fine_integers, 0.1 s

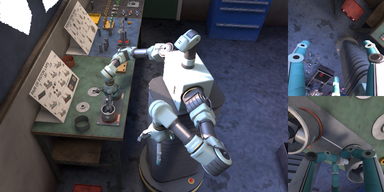R 418 -249 75, -1 -4 -100, -28 -96 4, 11, tips 0 -3 129, 18 8 131, -17 8 131. L 305 368 385, 0 0 -100, 72 -70 0, 142, tips 0 82 147, 71 -41 147, -71 -41 147. Base. Camera 551 954 1390, -20 -65 -73, -96 27 2
41838,-24877,7458,30723,-4379,-24,1148,0,-324,12936,1772,849,13117,-1673,751,13107,30481,36777,38487,-28945,-12210,6,14210,0,8200,14657,7108,-4104,14653,-7108,-4104,14653,0,0,0

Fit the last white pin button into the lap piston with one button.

41840,-24879,6367,30728,-4386,67,0,0,-221,12814,689,701,12603,-579,618,12504,30442,36803,38494,-28941,-12207,16,14210,0,8202,14656,7110,-4105,14652,-7109,-4104,14653,11,-1,-2
